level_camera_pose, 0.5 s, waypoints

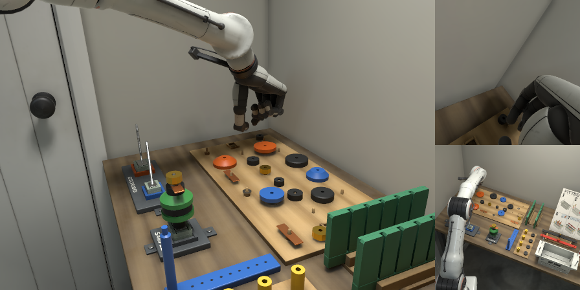R 72 319 887, -7 100 7, 63 -1 78, 11, tips 25 43 154, 25 90 156, 9 61 105, -14 57 94, -30 55 84. Camera 1228, -2 38 93, 100 5 0
R518580472493600507563499578011t500500500i500500500m500500500r500500500l500500500

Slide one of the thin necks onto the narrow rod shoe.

R528583480496600507565498576012i500499500m500501499l500500499
